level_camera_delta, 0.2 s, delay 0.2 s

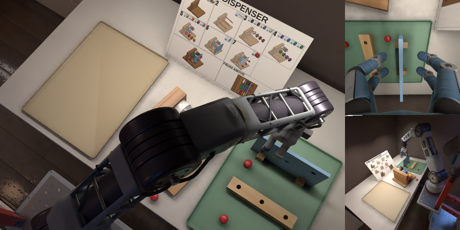R 290 954 308, 1 100 1, 54 -1 84, 61, tips 19 -38 146, 18 38 147, -18 39 146, -18 -39 146. Base. Camera 1124, -1 93 37, 100 1 0

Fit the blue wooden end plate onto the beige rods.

R523511482500502500490t500505500i500495500m500495500r500505500 B500500500
